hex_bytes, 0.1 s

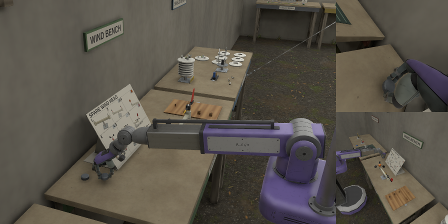R -262 896 1187, 2 100 6, -100 2 0, 28, tips 14 24 122, 24 66 123, 6 67 122, -8 29 70, -16 31 60. Base. Camera 938, 1 44 90, 100 -2 0

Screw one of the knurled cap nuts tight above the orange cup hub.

79D78E7317FF7FD7CFDC48008008008008008008008008008017FC7F28007FD7F4800800800
